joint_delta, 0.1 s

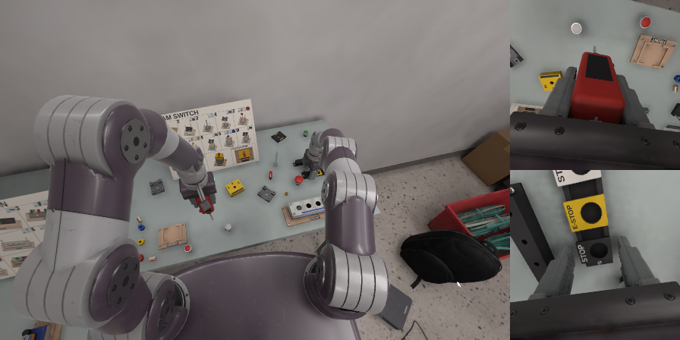R joints 16 81 16 40 0 43 -112, 564 -335 24, 0 0 -100, -99 -11 0, 56. L joints -14 8 35 112 0 25 22, 357 113 244, 0 0 -100, -13 99 0, 46. Torso joints 886. Base. Camera 15 -10 891, 56 -7 -82, -12 -99 0

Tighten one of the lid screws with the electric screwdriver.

R500500502501500494501500 L500499499501500501500490 B500500500
